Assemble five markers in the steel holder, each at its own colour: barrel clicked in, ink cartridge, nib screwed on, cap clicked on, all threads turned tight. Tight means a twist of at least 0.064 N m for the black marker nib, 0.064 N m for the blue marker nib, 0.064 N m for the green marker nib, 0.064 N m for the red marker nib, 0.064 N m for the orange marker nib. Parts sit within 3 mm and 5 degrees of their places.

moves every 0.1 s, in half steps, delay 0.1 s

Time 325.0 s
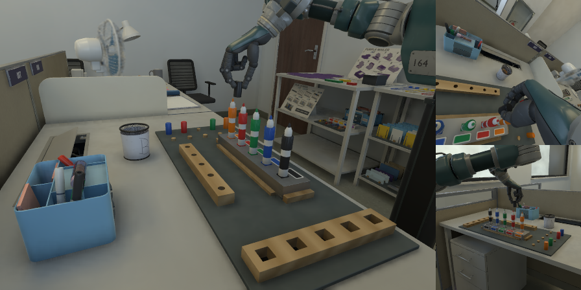C521 R517523415499600500400499509012t515535625i522562624m503563622r490540566l479539559e552462494

R549486407500486500500
R550486408500486500500
R550488408500488500500
R550488408500488500500
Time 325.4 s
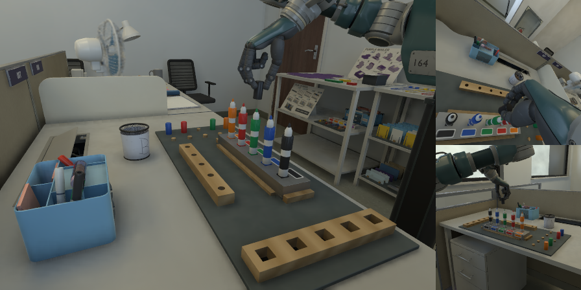C521 R527520395500600500400500500012t515535625i522562624m503563622r490540566l479539559e546458477

R549492410500488500500
R541510425499490499500e495496426
R531530446499492499500
R519536470
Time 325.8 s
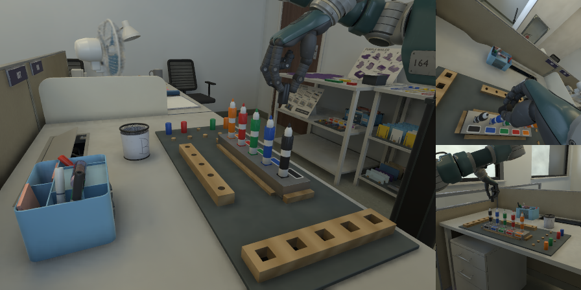C521 R536520377500600500400500492012t515535625i522562624m503563622r490540566l479539559e544456459

R509530489499498501500
R503518497
hold
R503502497
